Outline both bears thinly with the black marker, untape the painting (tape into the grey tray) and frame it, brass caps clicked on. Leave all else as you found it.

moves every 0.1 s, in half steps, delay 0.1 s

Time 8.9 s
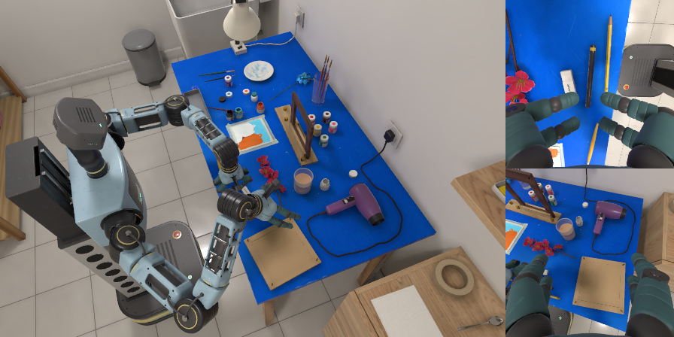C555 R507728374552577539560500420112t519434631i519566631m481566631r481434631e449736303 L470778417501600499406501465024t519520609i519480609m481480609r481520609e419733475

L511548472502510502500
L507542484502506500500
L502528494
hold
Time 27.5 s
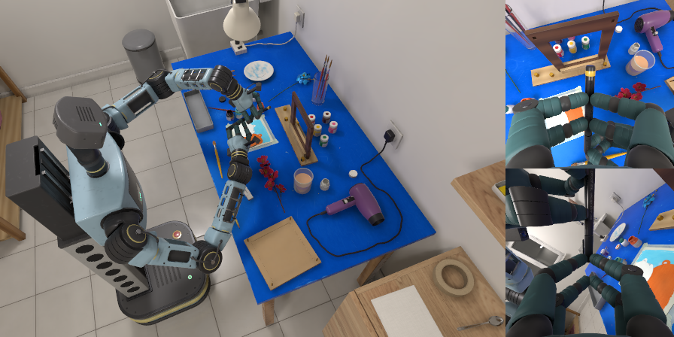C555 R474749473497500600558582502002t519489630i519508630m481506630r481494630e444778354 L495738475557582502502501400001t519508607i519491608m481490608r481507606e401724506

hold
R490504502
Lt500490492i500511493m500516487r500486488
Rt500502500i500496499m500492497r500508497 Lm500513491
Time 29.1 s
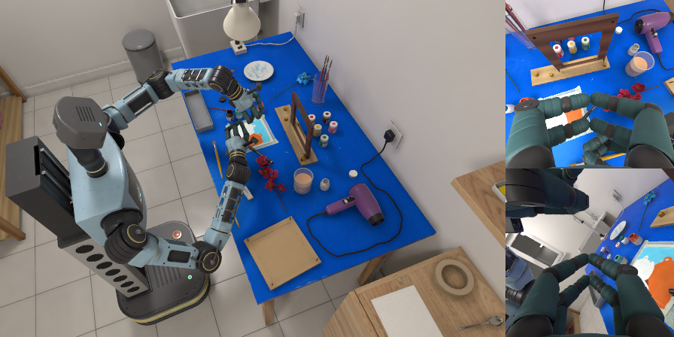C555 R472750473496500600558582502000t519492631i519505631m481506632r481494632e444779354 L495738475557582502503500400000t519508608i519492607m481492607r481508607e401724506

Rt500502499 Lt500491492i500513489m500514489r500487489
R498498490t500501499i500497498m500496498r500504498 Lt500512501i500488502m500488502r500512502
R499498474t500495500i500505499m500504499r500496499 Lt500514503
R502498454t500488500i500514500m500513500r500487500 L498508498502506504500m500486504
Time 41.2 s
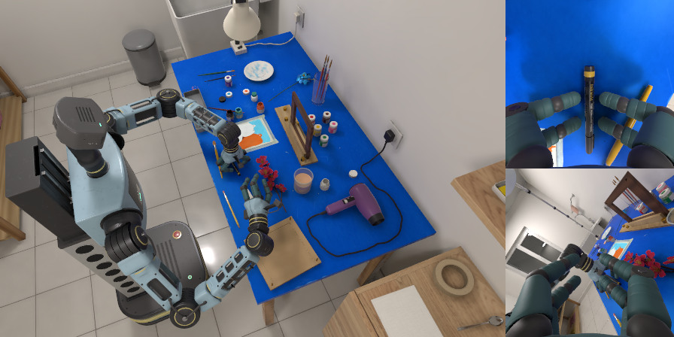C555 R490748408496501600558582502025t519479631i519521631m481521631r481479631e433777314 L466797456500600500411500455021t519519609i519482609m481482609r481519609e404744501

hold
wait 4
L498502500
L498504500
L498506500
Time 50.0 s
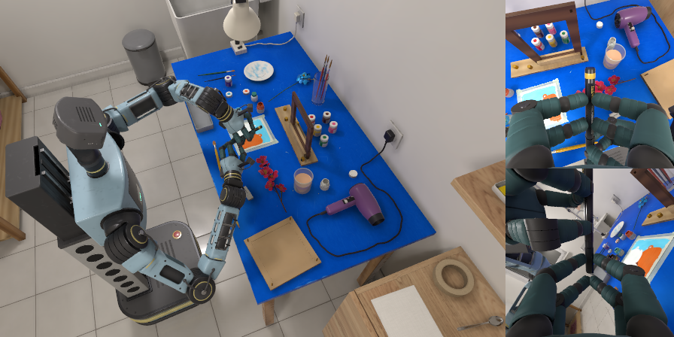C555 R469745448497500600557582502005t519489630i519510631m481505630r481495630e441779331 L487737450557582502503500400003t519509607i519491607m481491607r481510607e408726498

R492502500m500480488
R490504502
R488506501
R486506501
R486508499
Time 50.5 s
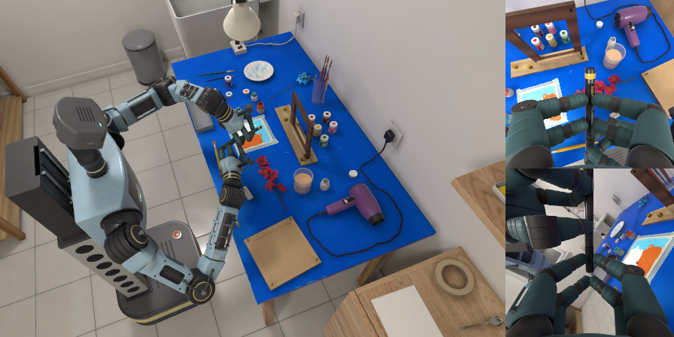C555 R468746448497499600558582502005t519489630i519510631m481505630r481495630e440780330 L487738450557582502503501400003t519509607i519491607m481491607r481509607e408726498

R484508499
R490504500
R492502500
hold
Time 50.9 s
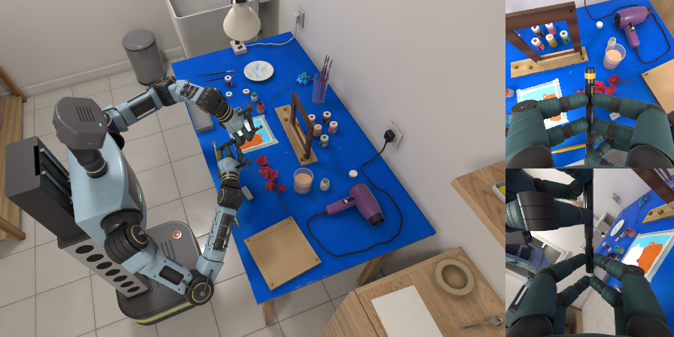C555 R466747448497499600557582502005t519489630i519511631m481505630r481495630e439780330 L487737450557582502503500400003t519509607i519491607m481491607r481509607e408726498

hold
hold
R496500500t500513494i500479488m500481489r500519489
R494502500t500511495i500481490m500484491r500516491
R490504500t500510496i500483492m500486493r500514493
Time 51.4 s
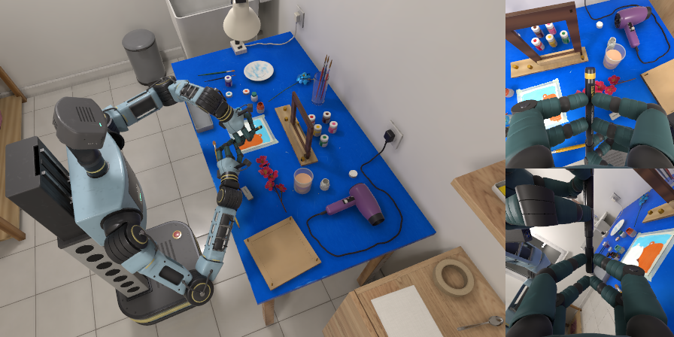C555 R466747448497500600557582502005t519489630i519510631m481505630r481495630e439781330 L487737450557582502503500400003t519509607i519491607m481491607r481509607e408726498

R486508499t500509497i500485493m500488494r500513494
R482510499i500486494r500511495
R478514499t500508497i500487494m500489495
R476514499m500490495r500511495
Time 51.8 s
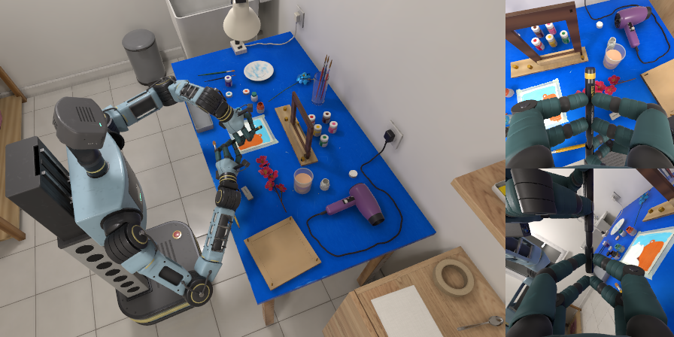C555 R464749448497500600558582502005t519489631i519511631m481506630r481494630e437781329 L487737450557582502503500400003t519509607i519491607m481491607r481510607e408726498

R476514499i500488495r500510495
R482510499
hold
Rt500507497m500491496
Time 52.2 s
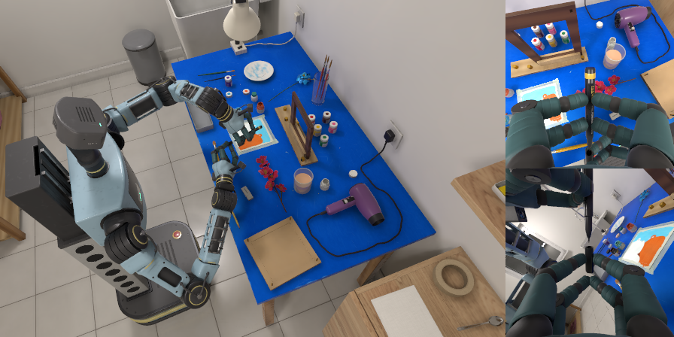C555 R461751447497500600557582502006t519489631i519511631m481506630r481494630e436782328 L487737450557582502503500400003t519509607i519491607m481491607r481510607e408726498

Ri500488495
Rr500509495
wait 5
R497498482496500498500 L504496504498506496500
R498498460494502498500 L512496511498514494500
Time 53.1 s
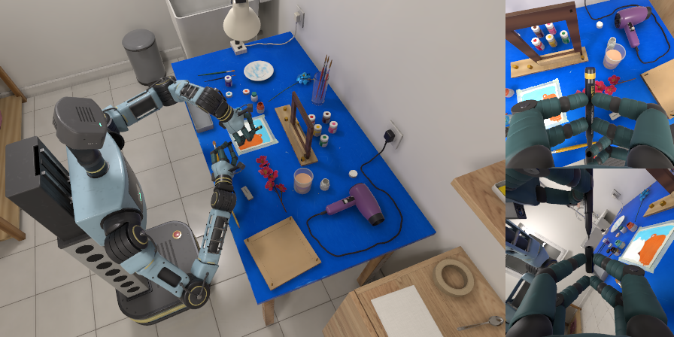C555 R461751447497500600558582502006t519489631i519511631m481506630r481494630e436782327 L488737450557582502503500400003t519509607i519491607m481491607r481510607e408726498

R501498432488502495500 L517506525496522490500
R506500414484504493500 L516520539497526488500
R512500402474504489500 L513542561495532484500
R518502401467506485500 L511558579493538482500
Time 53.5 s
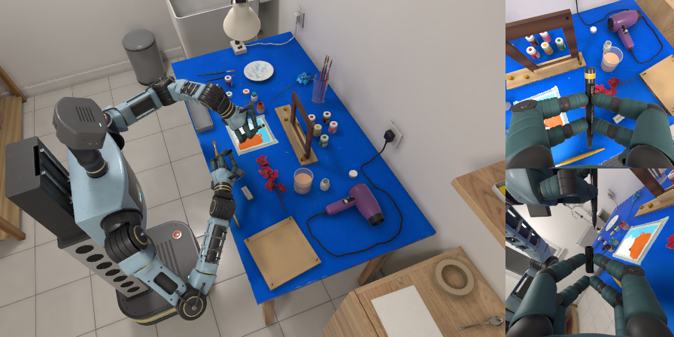C555 R462751434499508600560580494006t519489631i519511631m481506630r481494630e434777315 L491740455562578492489498401003t519509607i519491607m481491607r481510607e404731504

R526502411461506482500 L510572593493540480500
R531502425459506480500 L508578596493542480500
R537504434457506480500 L508580598493542480500
R539504438457508480500 L508580598493542480500
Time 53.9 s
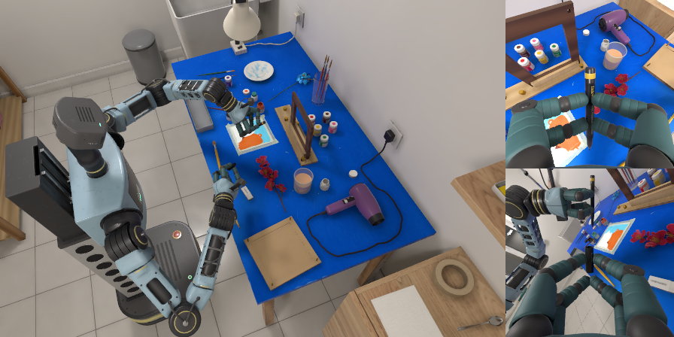C555 R467752421505530595568569475006t519489631i519511631m481506630r481494630e435765304 L493752470566571473465497406003t519509607i519491607m481491607r481510607e391742513

R537506438457508480500 L510580599493542480500
R537504440457508480500 L510580597493540480500
R537504440457508480500 L508578588495536482500
R537504440457508482500 L507574576495532484500
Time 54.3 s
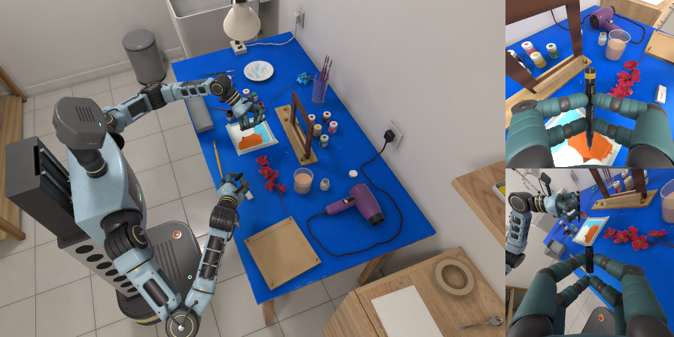C555 R474754410514551585573553456006t519489631i519511631m481506630r481494630e438756299 L494765485564562455445497417003t519509607i519491607m481491607r481510607e385750515

R535506437457508482500 L504568554497524488500e505524488
R535506437457510480500 L502560534498516490500
R537506438457510480500 L499540518500508494500
R537506440457508480500
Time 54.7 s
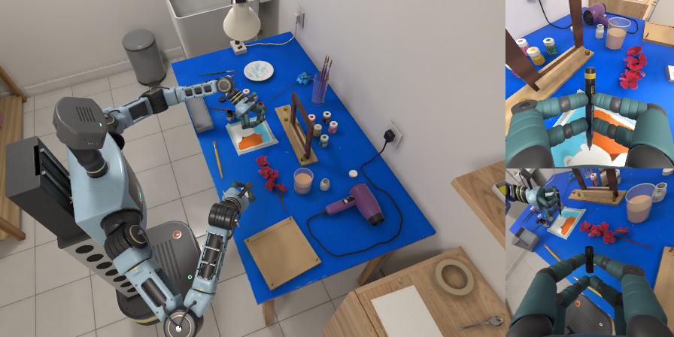C555 R480756400524568569575532442006t519489631i519511631m481506630r481494630e439749297 L495775493563557447435500424003t519509607i519491607m481491607r481510607e385754513

R535506439457508482500
R533506441459508482500
R530506447463508482500
R526506455467506485500
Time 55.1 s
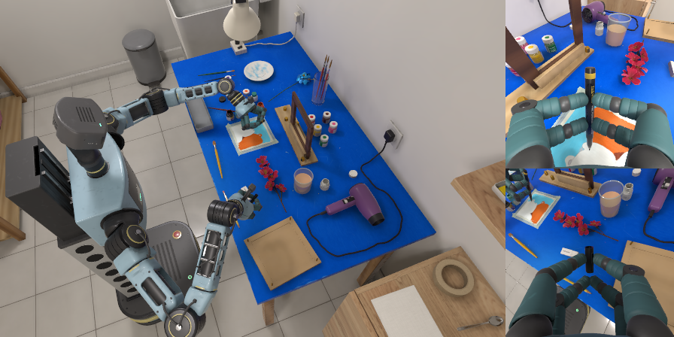C555 R486757390535579551574510434006t519489631i519511631m481506630r481494630e441746298 L495776493562557447435500424003t519509607i519491607m481491607r481510607e385754513

R517502469476504489500
hold
hold
hold
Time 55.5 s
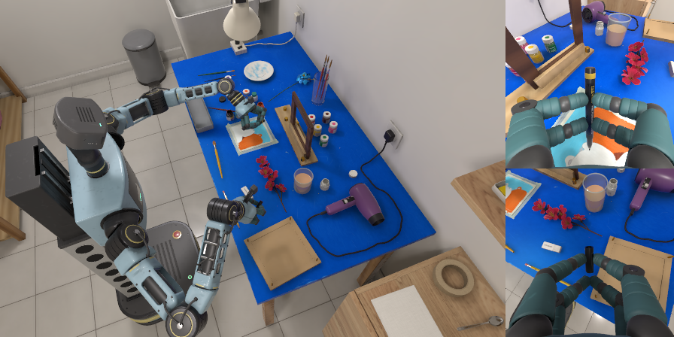C555 R489757386539582542573500432006t519489631i519511631m481506630r481494630e442745298 L495776493562557447435500424003t519509607i519491607m481491607r481510607e385754513

R498500500
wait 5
L502504508
L505508518
L511512529
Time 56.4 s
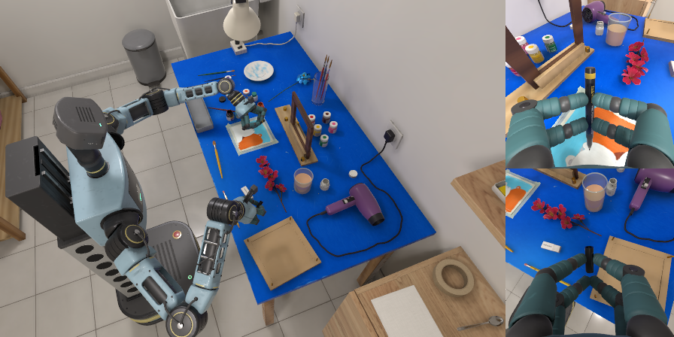C555 R489758386539582542573500432006t519489631i519511631m481506630r481494630e442745298 L496777494562557447435500424003t519509607i519491607m481491607r481510607e386754512

L511514533
L509518528
L505518518
L502514510
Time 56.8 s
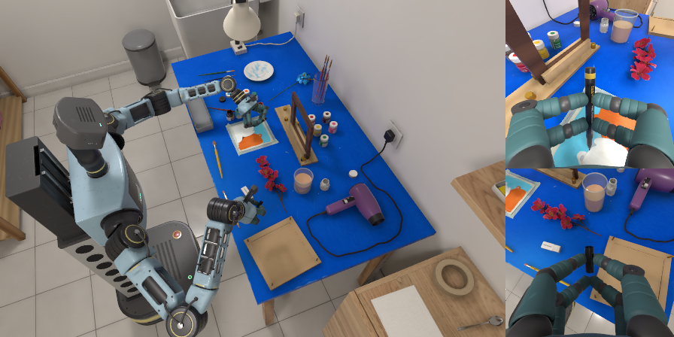C555 R489758386539582542573500432006t519489631i519511631m481506630r481494630e442745298 L497780499562557446435500424003t519509607i519491607m481491607r481510607e389754511

hold
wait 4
L498500498
hold
hold
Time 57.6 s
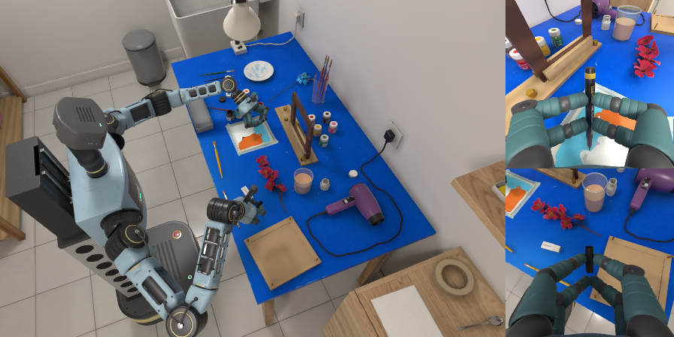C555 R489758386539582542573500432006t519489631i519511631m481506630r481494630e442745298 L498781499562557447435500424003t519509607i519491607m481491607r481510607e389754510

L498500500
hold
L496502500
hold
hold
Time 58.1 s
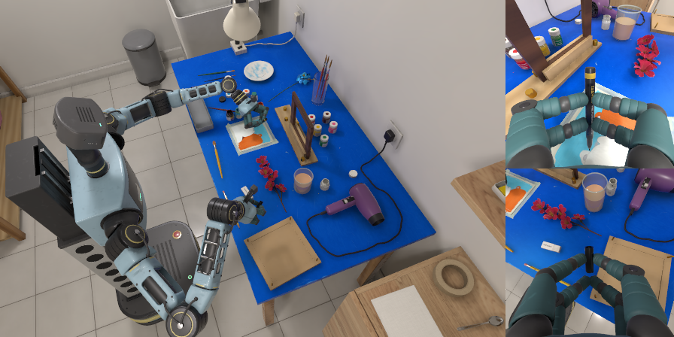C555 R489758386539582542573500432006t519489631i519511631m481506630r481494630e442745298 L497781499562557447435500424003t519509607i519491607m481491607r481509607e389754510

L498502500
Li500515489r500484485
hold
hold
hold
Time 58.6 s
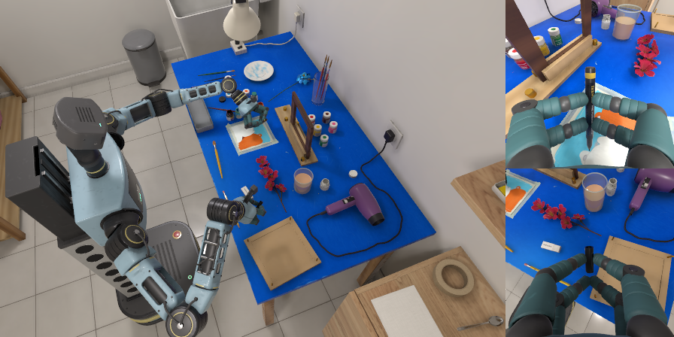C555 R489758386539582542573500432006t519489631i519511631m481506630r481494630e442745298 L497781499562557447435500424003t519509607i519491608m481491607r481509607e389754510

L496500500
L498498500
L502498504
L506500506
L508500506
L506498506
L506498508
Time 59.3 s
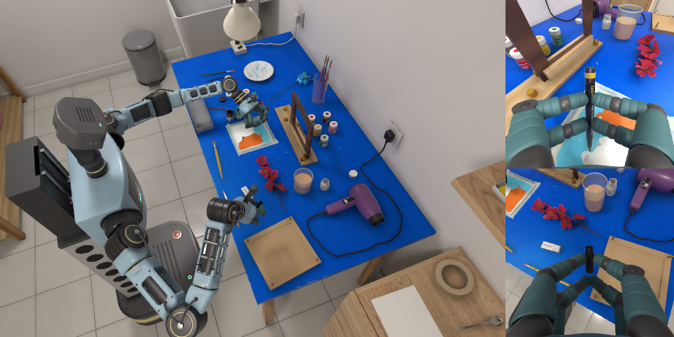C555 R489758386539582542573500432006t519489631i519511631m481506630r481494630e442745298 L498781500562557447435500424002t519509607i519491608m481491607r481509607e390754510

L504498508
L502500508
L500500508
L498500508i500515487
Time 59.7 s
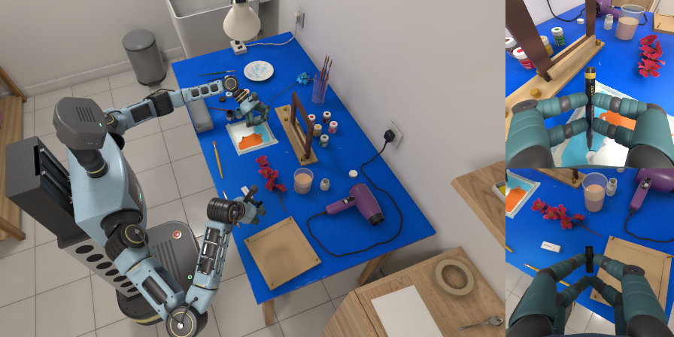C555 R489758386539582542573500432006t519489631i519511631m481506630r481494630e442745298 L499781501562557447435500424002t519509607i519491608m481491607r481509607e392753509

L496500508
L494500508
L492500508
L490500506
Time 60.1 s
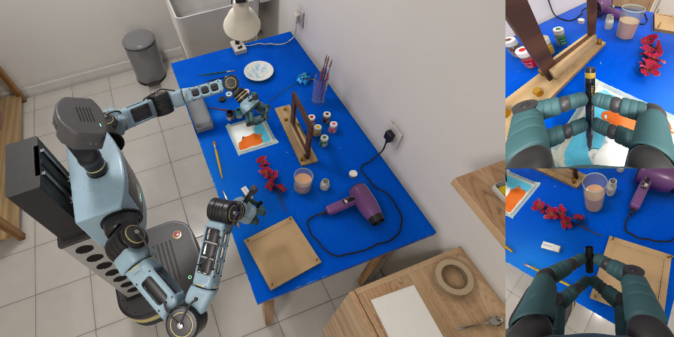C555 R489758386539582542573500432006t519489631i519511631m481506630r481494630e442745298 L499781503562557447435500424002t519509607i519491608m481491607r481509607e391753509

L488498503
L488498501
L488498501
L488500501
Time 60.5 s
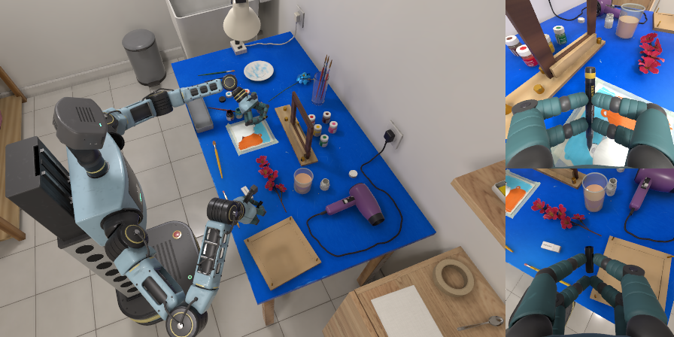C555 R489758386539582542573500432006t519489631i519511631m481506630r481494630e442745298 L498781503562557447435500424002t519509607i519491608m481491607r481509607e390753510

L488498499
L488498497
L490498498
hold
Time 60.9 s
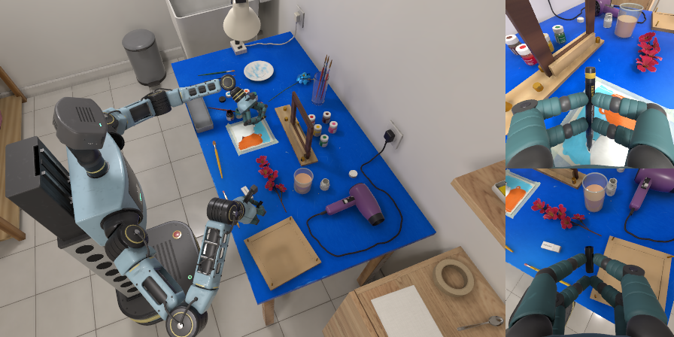C555 R489758386539582542573500432006t519489631i519511631m481506630r481494630e442745298 L496781503562557447435500424002t519509607i519491608m481491607r481509607e388754511

hold
hold
L494492504
L490488506
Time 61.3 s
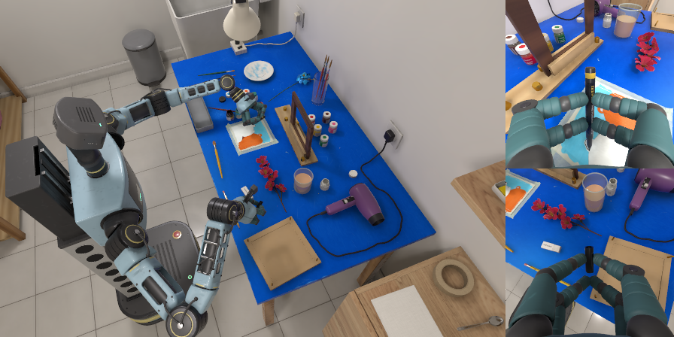C555 R489758386539582542573500432006t519489631i519511631m481506630r481494630e442745298 L496781503562557447435500424002t519509607i519491608m481491607r481509607e387754511

L483488513
L477492515i500515486r500485486
L479502515
L486508509
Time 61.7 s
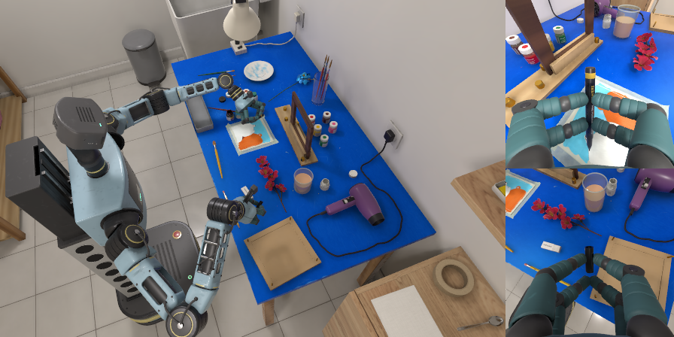C555 R489758386539582542573500432006t519489631i519511631m481506630r481494630e442745298 L493780505562557447435500424002t519509607i519491607m481491607r481509607e385754513

hold
hold
L498500500
hold
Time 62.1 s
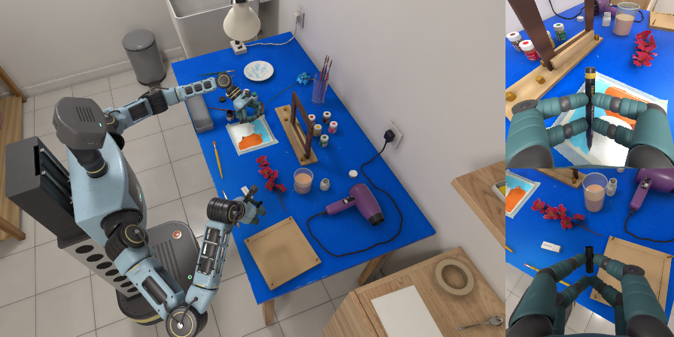C555 R489758386539582542573500432006t519489631i519511631m481506630r481494630e442745298 L492781506562557447435500424002t519509607i519491607m481491607r481509607e384754513

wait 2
L498500500
L500500498
L506500494
L510500492
L513500489
L513500487
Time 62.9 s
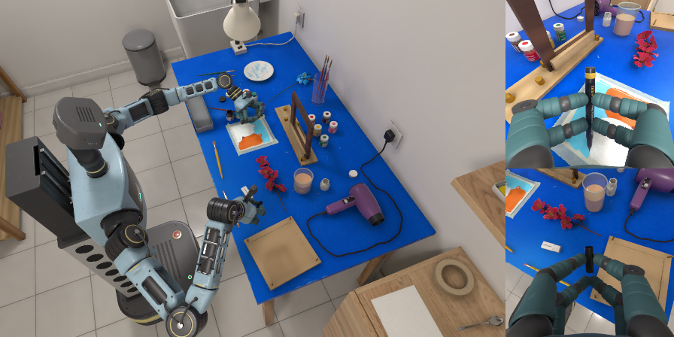C555 R489758386539582542573500432006t519489631i519511631m481506630r481494630e442745298 L494781505562557447435500424002t519509607i519491607m481491607r481510607e386754512

L513500485
L511500484
L511500484
L509500486
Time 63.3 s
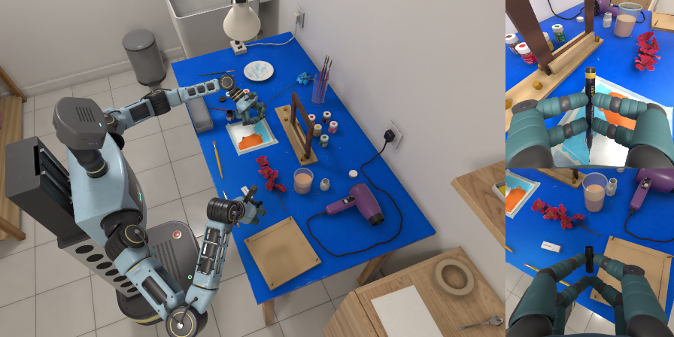C555 R489758386539582542573500432006t519489631i519511631m481506630r481494630e442745298 L496781503562557447435500424002t519509607i519491607m481491607r481509607e388754511

L507500486
L505500486
L503498484
Rt500507498i501488495r500509496 L501500484
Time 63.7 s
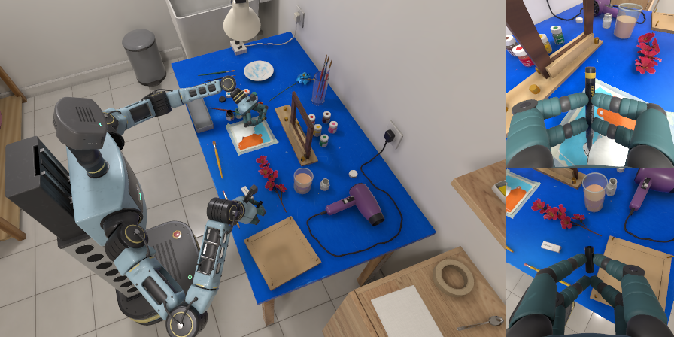C555 R489758386539582542573500432006t519489631i519511631m481506630r481494630e442745298 L497781501562557447435500424002t519509607i519491607m481491607r481509607e389754510

Ri501488495 L501500486
Ri501488495 L499500486
Ri501488495 L499498484
Ri501488495 L499498482
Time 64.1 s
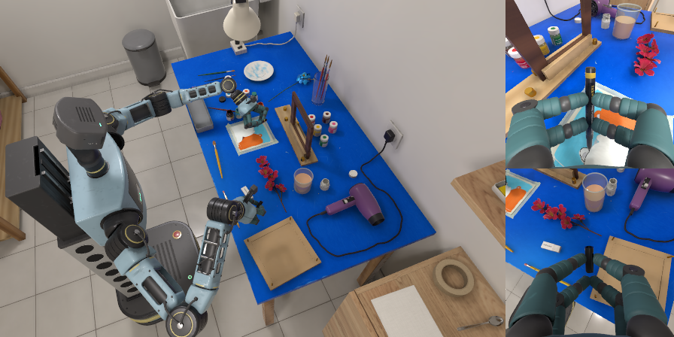C555 R489758386539582542573500432006t519489631i519511631m481506630r481494630e442745298 L497781499562558447435500424002t519509607i519491607m481491607r481509607e388755510

Ri501488495 L497500482
Ri501488495 L495500482
Ri501488495 L493500484t500491493i500516485m500515489
Ri501488495 L495498486
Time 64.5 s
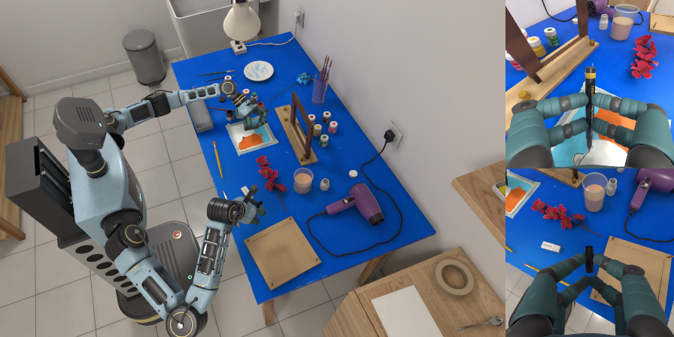C555 R489758386539582542573500432006t519489631i519511631m481506630r481494630e442745298 L497781496562557447435500424002t519509607i519491607m481491607r481509607e387756511

Ri501488495
Ri501488495 L498500496
Ri501488495 L502500500
Ri501488495 L504500500
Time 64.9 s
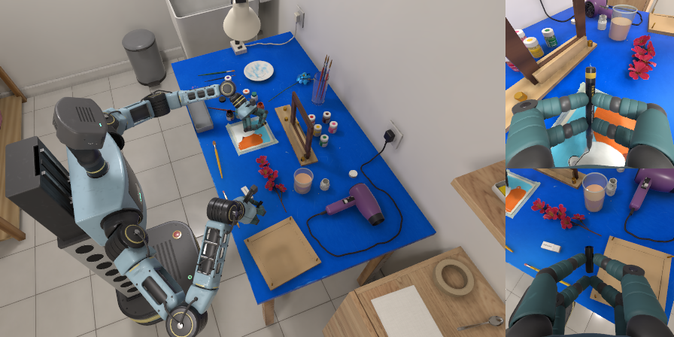C555 R489758386539582542573500432006t519489631i519511631m481506630r481494630e442745298 L497781495562557447435500424002t519509607i519491607m481491607r481509607e387756511

Ri501488495 L506498500
Ri501488495 L508498498
Ri501488495 L506500496
Ri501488495 L504500492
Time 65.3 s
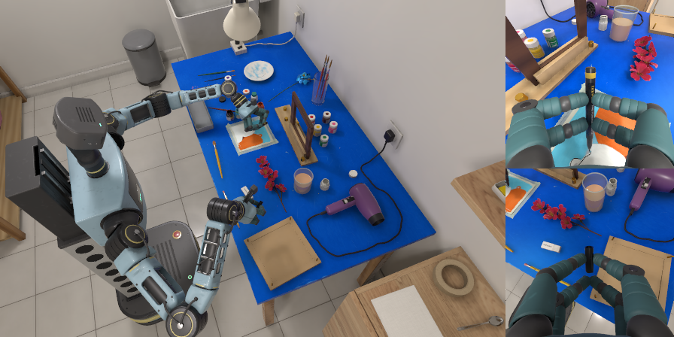C555 R489758386539582542573500432006t519489631i519511631m481506630r481494630e442745298 L498781495562557447435500424002t519509607i519491607m481491607r481509607e389756510

Ri501488495 L502498490
Ri501489495 L500498490
Ri501489495 L498500490
Ri501489495 L494500490
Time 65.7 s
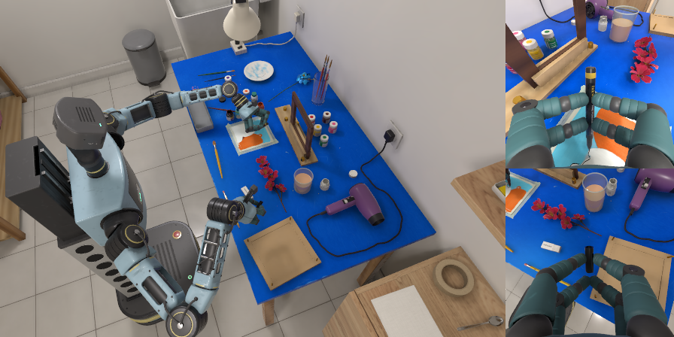C555 R489758386539582542573500432006t519489631i519511631m481506630r481494630e442745298 L499781493562557447435500424002t519509607i519491607m481491607r481509607e389756510

Rt500507497i501488495 L492500490
Ri501489495 L490500490
Ri501489495 L489500487
Ri501488495 L489500487
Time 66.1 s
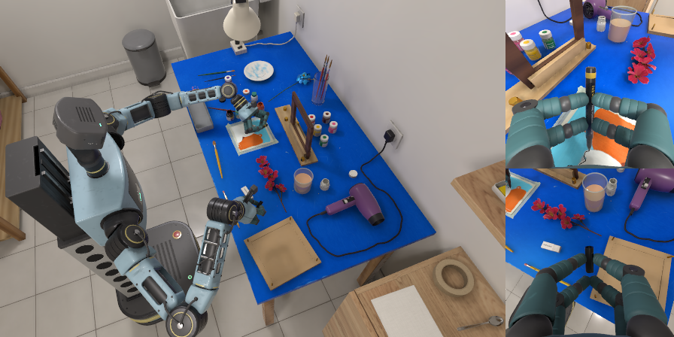C555 R489758386539582542573500432006t519489631i519511631m481506630r481494630e442745298 L497781492562557447435500424002t519509607i519491607m481491607r481509607e387757510

Ri501488495 L487498487
Ri501488495 L485498487
Ri501488495 L483500487
Ri502488495 L483500487
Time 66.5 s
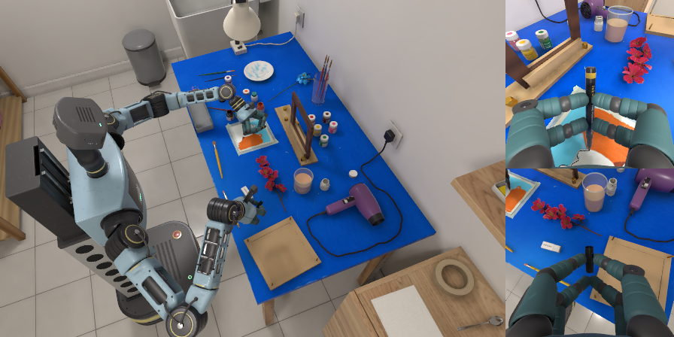C555 R489758386539582542573500432006t519489631i519511631m481506630r481494630e442745298 L495781490562557447435500424002t519509607i519491607m481491607r481509607e385757511

Ri502488495 L481500487
Ri502488495 L478498489
Ri502488495 L476500489
Ri502488495 L474500489m500515488r500485488
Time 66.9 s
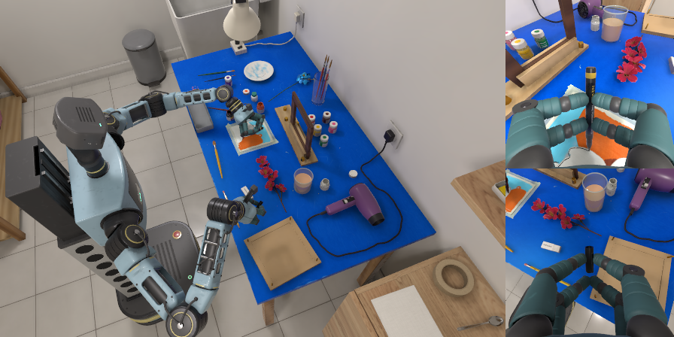C555 R489758386539582542573500432006t519489631i519511631m481506630r481494630e442745298 L492781488562557447435500424002t519509607i519491607m481491607r481509607e382758513

Ri502488495 L474498491
Ri502488495 L476498491
Ri502488495 L480500495
Ri502488495 L484500495
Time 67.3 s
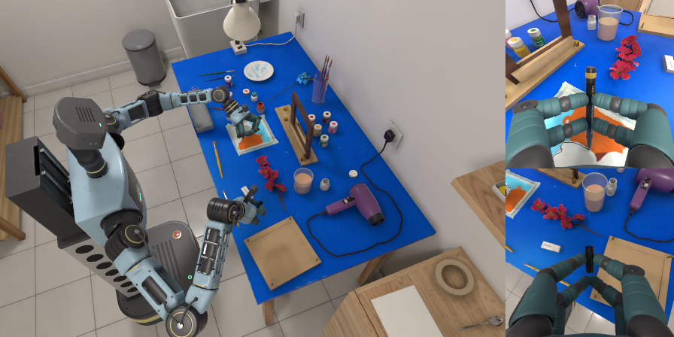C555 R489758386539582542573500432006t519489631i519511631m481506630r481494630e442745298 L489781486562557447435500424002t519509607i519491607m481491607r481509607e378758514

Ri502488495 L486500497
Ri502488495 L486498499
Ri502488495 L488498501
Ri502488495 L490500502
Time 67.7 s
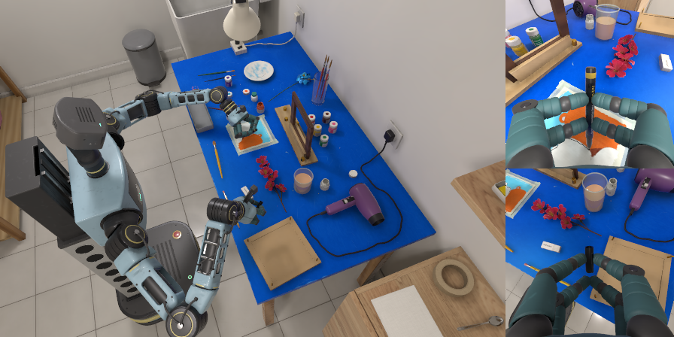C555 R489758386539582542573500432006t519489631i519511631m481506630r481494630e442745298 L487781486562557447435500424002t519509607i519491607m481491607r481509607e376759515

Ri502488495 L490500504
Ri502489495 L490500504
Ri502489495 L492498508
Ri502488495 L494498506
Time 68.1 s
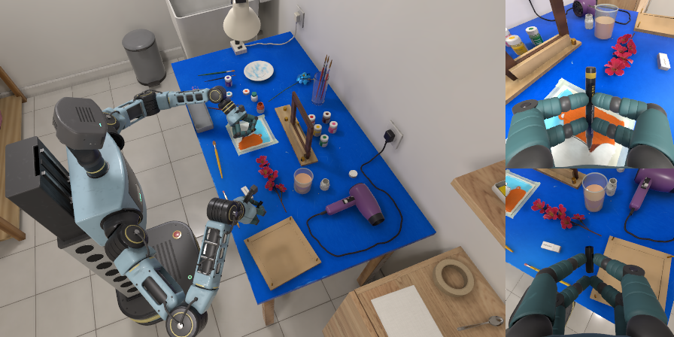C555 R489758386539582542573500432006t519489631i519511631m481506630r481494630e442745298 L485781487562557447435500424002t519509607i519491607m481491607r481510607e375758516

Ri502488495
Ri502488495
Ri502488495
Ri502488495
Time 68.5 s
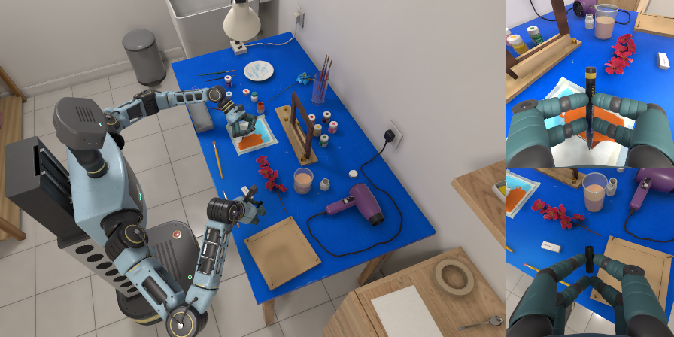C555 R489758386539582542573500432006t519489631i519511631m481506630r481494630e442745298 L485781487562557447435500424002t519509607i519491607m481491607r481510608e375758516

Ri502488495
Ri502488495 L498500500
Ri502488495
Ri502489495
Ri502489495 L496500498r500485486
Ri502488495 L496500494
Ri502488495 L496500490
Ri502488495 L497500488
Ri502489495 L497500484
Ri502489495 L497498482
